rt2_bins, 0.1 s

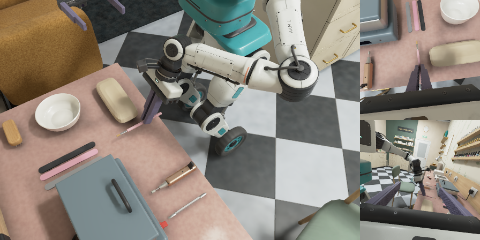R 451 -44 233, -14 98 -11, 99 14 6, 128. L 479 240 47, 46 0 -89, 0 -100 0, 7. Camera 681 723 791, -32 -47 -83, -83 56 0

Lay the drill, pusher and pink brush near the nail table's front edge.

0 128 128 128 128 128 128 0 128 130 135 128 128 133 254
